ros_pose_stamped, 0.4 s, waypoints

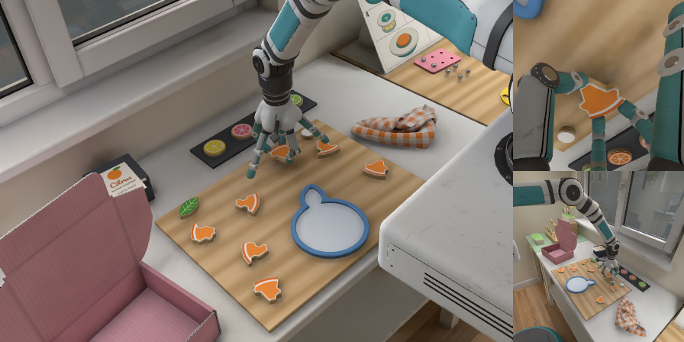R 681 -122 50, 0 0 -100, 97 -23 0, 51, tips 0 -33 146, 103 -33 138, 19 27 146, -19 27 146, -103 -33 138. Base. Camera -91 586 926, 58 -47 -66, -69 -72 -10
pose: {position: {x: 0.6812, y: -0.1216, z: 0.0504}, orientation: {x: 0.784, y: 0.621, z: 0.003, w: 0.000}}
gripper: {position: 0.0505}
thumb: {thumb_x: 0.0000, thumb_y: -0.0330, thumb_z: 0.1458}
index: {index_x: 0.1026, index_y: -0.0333, index_z: 0.1381}
middle: {middle_x: 0.0195, middle_y: 0.0272, middle_z: 0.1460}
ring: {ring_x: -0.0194, ring_y: 0.0271, ring_z: 0.1460}
little: {little_x: -0.1026, little_y: -0.0333, little_z: 0.1381}
base: {forward: 0.0000, left: 0.0000, turn_left: 0.000}

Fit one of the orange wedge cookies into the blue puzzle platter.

pose: {position: {x: 0.6124, y: -0.1087, z: 0.0642}, orientation: {x: 0.899, y: 0.437, z: -0.001, w: -0.002}}
gripper: {position: 0.0358}
thumb: {thumb_x: 0.0000, thumb_y: -0.0254, thumb_z: 0.1428}
index: {index_x: 0.0941, index_y: -0.0307, index_z: 0.1432}
middle: {middle_x: 0.0157, middle_y: 0.0216, middle_z: 0.1440}
ring: {ring_x: -0.0156, ring_y: 0.0214, ring_z: 0.1439}
little: {little_x: -0.0941, little_y: -0.0307, little_z: 0.1432}
base: {forward: -0.0001, left: -0.0002, turn_left: 0.000}
